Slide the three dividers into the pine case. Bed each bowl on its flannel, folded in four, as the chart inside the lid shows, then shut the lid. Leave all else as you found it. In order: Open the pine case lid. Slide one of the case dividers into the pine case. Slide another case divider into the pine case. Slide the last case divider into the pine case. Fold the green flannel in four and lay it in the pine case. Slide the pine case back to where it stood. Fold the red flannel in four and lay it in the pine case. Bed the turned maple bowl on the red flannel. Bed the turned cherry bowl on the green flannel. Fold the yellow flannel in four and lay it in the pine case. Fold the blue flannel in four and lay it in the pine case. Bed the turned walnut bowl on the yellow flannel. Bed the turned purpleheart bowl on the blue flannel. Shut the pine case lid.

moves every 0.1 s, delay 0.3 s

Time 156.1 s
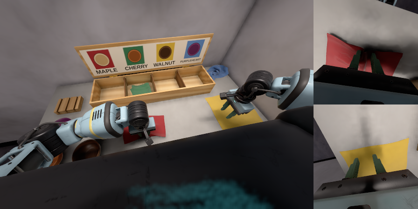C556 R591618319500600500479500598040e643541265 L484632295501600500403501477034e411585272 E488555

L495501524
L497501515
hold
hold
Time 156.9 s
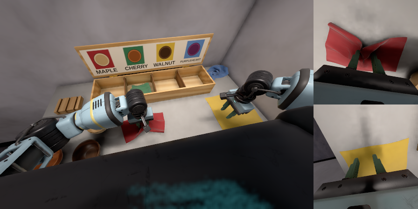C556 R591618319500600500479500598040e643541265 L481630306501600500403501477035e412581274 E488555

R485500498500492500496 L499491498
R477500498500488500500 L497487497
R471500497500484500497 L495486495500500501497
R469500497500483500500e489498523 L492488492499498501500
R468500496500483500500 L490490490499496500494
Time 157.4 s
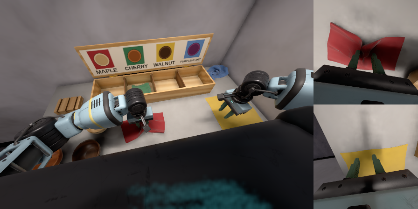C556 R587618319500600500472500596036e642541267 L481627306501600500403501477035e411581274 E488555

R468500497500483500500 L487493489500494500500
R468501496499483500495 L486495487500494500496
R469500497500483500500 L484497486500494500500e482498491
R469500497500483500500 L484499486500494500497e480493492
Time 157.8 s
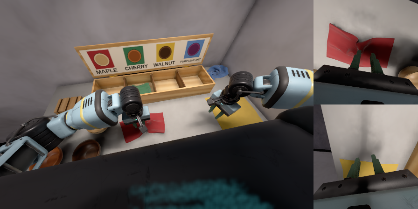C556 R573618317500600500448500585034e637541277 L477622302500600500404500473028e408579274 E488555

R468500496500483500500 L485502486500494500500e482495491
R468500496500483501495 L486504486499495500495
R467501495500483501500 L487506486499497500500
R465503493500483500500e473501526 L488506486
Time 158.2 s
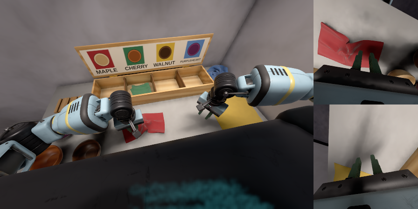C556 R559618316501600500427500569029e630542288 L470621296500600501407500464021e400578270 E488555

R462504491500483500500e468501528 L492508488
R461505490500483500496 L495508492
R461506489499483500500
R460506489500483501500 L500500499
